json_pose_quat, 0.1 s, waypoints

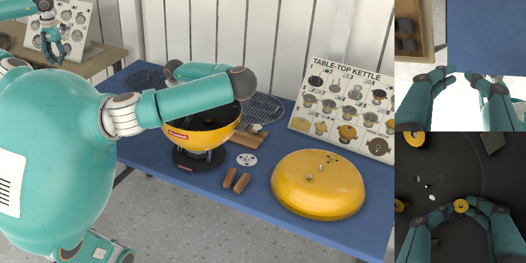R 374 -207 117, 1 -4 -100, -90 44 -3, 17, tips 0 -18 144, 12 18 146, -12 15 146. L 370 369 251, 0 -1 -100, 2 -100 1, 14, tips 0 16 145, 12 -15 146, -12 -15 146. Base. Camera -687 -912 987, 71 42 -57, 51 -86 -1
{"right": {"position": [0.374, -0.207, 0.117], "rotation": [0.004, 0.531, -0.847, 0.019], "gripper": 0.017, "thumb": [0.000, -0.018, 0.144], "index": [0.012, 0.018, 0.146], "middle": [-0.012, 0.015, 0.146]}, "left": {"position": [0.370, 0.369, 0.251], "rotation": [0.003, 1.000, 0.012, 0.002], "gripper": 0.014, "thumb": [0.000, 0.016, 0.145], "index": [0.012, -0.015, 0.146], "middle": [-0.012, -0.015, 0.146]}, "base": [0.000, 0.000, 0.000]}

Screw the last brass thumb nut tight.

{"right": {"position": [0.373, -0.208, 0.117], "rotation": [0.004, 0.427, -0.904, 0.021], "gripper": 0.003, "thumb": [0.000, 0.005, 0.134], "index": [0.012, -0.001, 0.138], "middle": [-0.012, -0.002, 0.139]}, "left": {"position": [0.370, 0.368, 0.251], "rotation": [0.004, 1.000, 0.016, -0.001], "thumb": [0.000, 0.017, 0.145], "middle": [-0.012, -0.016, 0.146]}, "base": [0.000, 0.000, -0.001]}
